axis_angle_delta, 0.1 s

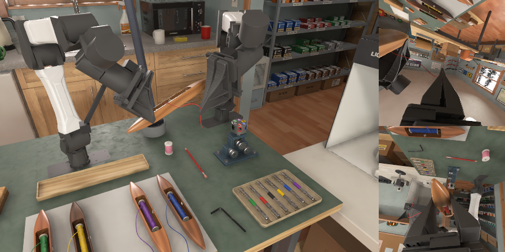R 321 -133 249, 16 73 -66, -96 -5 -29, 34. L 426 -42 294, 24 -92 -31, 96 28 -9, 0. Camera 840 -315 546, -75 43 -51, 50 86 -1

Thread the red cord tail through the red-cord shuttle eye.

right position: 0.5 0.2 0.1; rotation: -0.91 -0.41 0.09 7.5; gripper: 2.9
left position: -0.9 0.9 3.7; rotation: 0.47 0.48 0.75 6.6
